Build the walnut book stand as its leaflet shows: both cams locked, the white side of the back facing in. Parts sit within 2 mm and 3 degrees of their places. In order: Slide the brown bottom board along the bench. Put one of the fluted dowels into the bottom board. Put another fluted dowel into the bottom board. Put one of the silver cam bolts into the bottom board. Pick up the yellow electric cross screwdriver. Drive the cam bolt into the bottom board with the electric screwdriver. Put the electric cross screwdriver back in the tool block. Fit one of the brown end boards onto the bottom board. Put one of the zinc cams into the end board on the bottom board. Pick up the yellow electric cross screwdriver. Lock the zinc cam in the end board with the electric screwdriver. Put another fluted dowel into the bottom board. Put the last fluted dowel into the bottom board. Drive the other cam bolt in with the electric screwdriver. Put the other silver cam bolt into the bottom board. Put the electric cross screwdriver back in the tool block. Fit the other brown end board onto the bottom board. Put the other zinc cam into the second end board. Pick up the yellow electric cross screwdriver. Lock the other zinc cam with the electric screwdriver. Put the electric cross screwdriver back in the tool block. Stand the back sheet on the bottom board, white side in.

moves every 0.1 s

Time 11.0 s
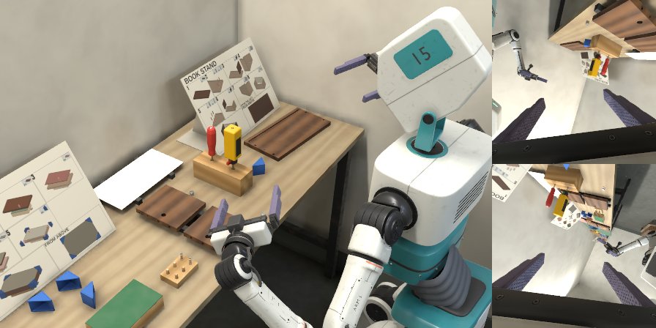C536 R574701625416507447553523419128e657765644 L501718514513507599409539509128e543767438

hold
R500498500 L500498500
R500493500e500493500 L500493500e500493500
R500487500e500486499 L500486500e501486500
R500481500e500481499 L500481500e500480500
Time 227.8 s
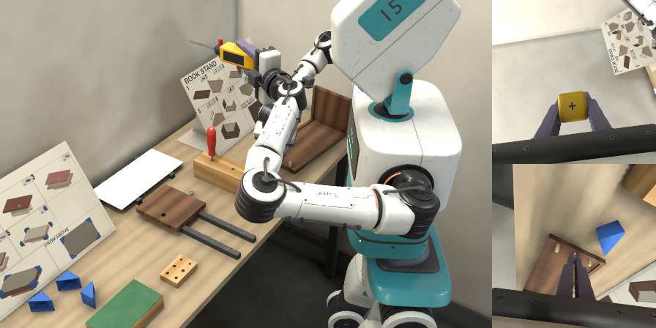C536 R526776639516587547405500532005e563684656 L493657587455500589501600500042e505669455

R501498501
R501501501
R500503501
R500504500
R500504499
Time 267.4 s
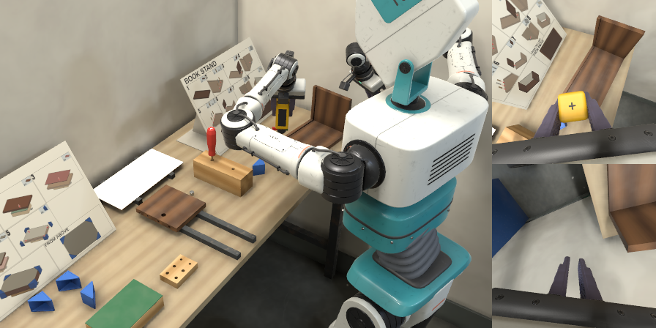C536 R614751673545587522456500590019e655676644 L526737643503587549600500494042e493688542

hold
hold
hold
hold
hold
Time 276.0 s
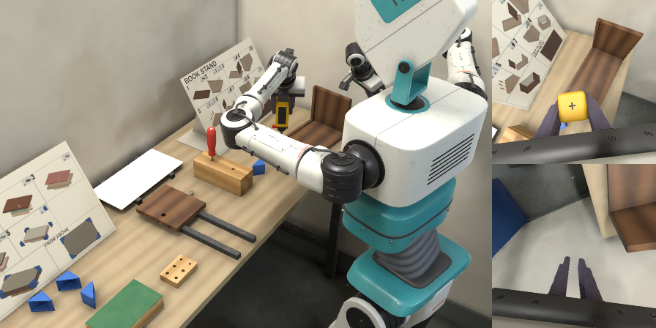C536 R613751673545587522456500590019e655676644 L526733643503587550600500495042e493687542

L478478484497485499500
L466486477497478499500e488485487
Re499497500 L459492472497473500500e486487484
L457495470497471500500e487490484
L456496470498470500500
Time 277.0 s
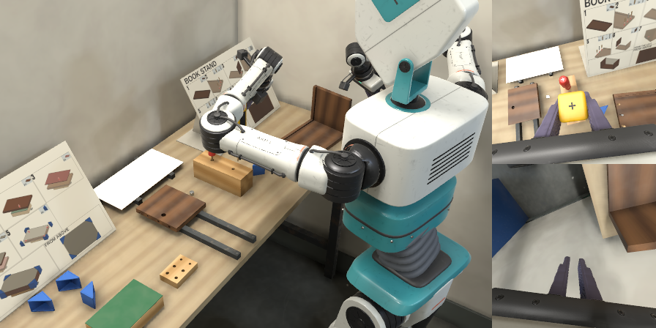C536 R613751673545587522456500590019e655675644 L485726614460587530559500580042e481680526

hold
L500499500
hold
L501500500
L501503500
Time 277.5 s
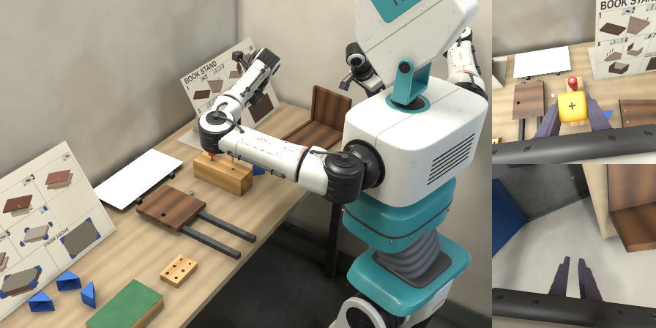C536 R613751673545587522456500590019e655675644 L483726612458586528555500583042e481679525

L501506500
L501508500
L501509500
L501509500
L501509500
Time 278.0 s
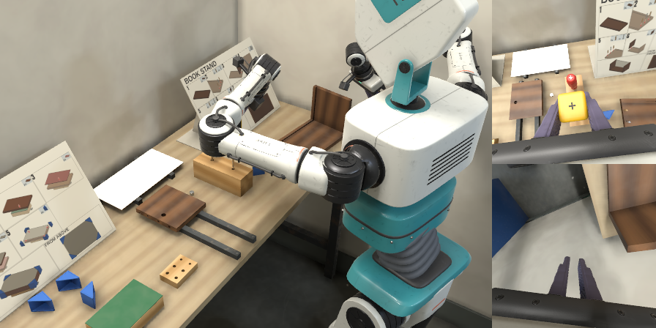C536 R613751673545587522456500590019e655675644 L483731612458586528556500583042e481682525

L500510500
L500512500
L500517500
L500521500
L500523499
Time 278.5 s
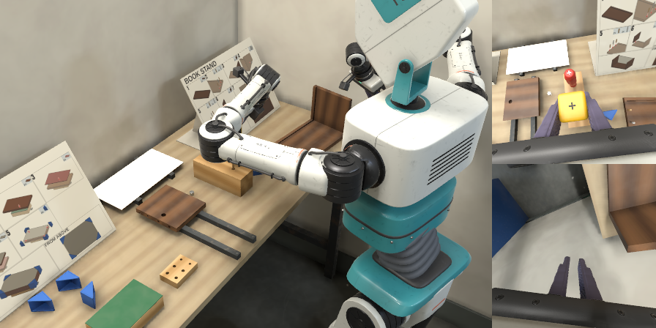C536 R613751673545587522456500590019e655675644 L483739612458587528556500583042e481686525

L500521499e500509499
L501516500e500506499
L501511500e501502502
L500506500
hold
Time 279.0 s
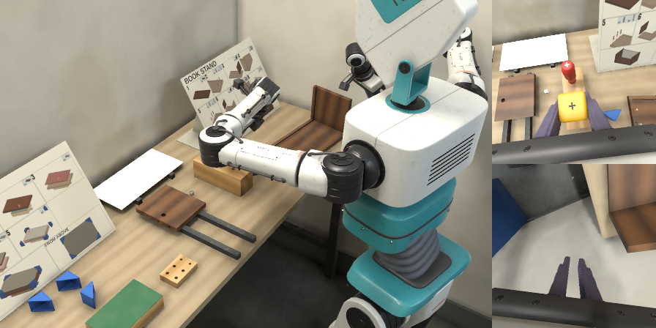C536 R613751673545587522456500590019e655675644 L483747612458587528556500583042e481689525

hold
hold
L500500500500500500528
hold
hold
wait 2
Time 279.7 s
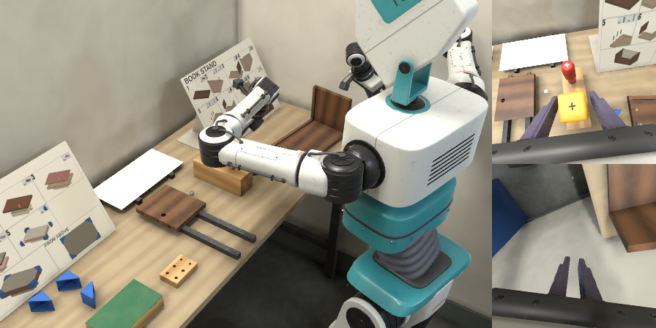C536 R613751673545587522456500590019e655675644 L483747612458587528556500583070e481689525

hold
hold
hold
L507483495
L515466490
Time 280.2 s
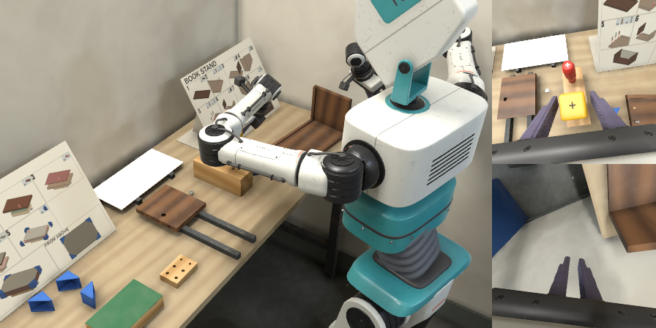C536 R613751673545587522456500590019e655675644 L485742611458586528556500583070e480688525

L518458488
L516463485499502502540
L510481474497511509540
L505501462495520518540e488494475
L500515455492525524540e487498471
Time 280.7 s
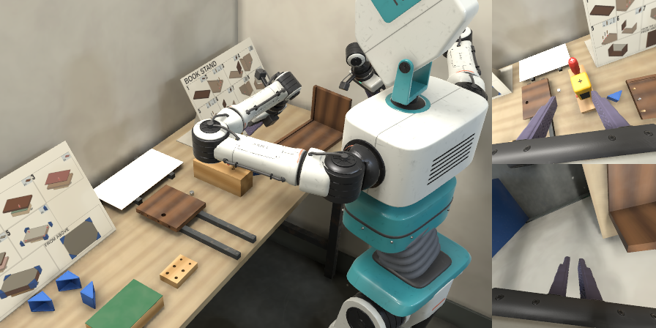C536 R613751673545587522456500590019e655675644 L491732597449579534570516569087e477681518

L497522454490526527540e490501474
L492526455488524528531e491503476
L486526458487523529500e493504478
L478525462486522530500e494505478
L472524466485520530500e494505478
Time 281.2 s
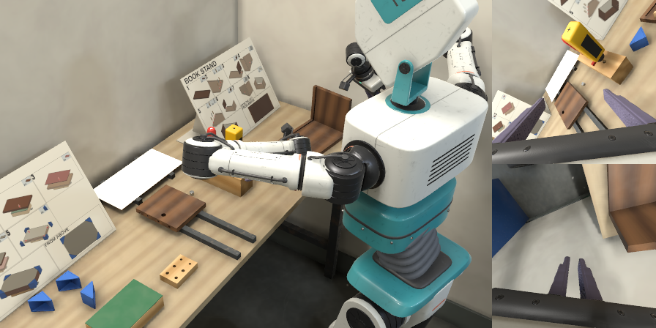C536 R613750673545587522456500590019e655675644 L484745574430554546569568525128e473683505

Re501498500 L466523470485518530500e495512473
L462524474485516530500e496524462
L460523475484514531500e499530457
L463521476484511530500e502529459
L478512485490506519500e502517475
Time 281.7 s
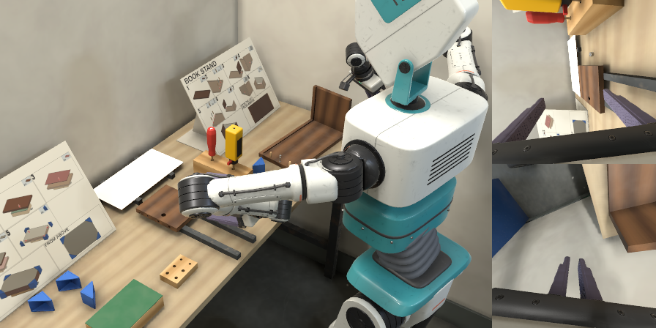C536 R613751673545587522456500590019e655675644 L464758559420528553524596486128e472695485

L493503495
hold
hold
L492507506e501505499
L485513511e502510496
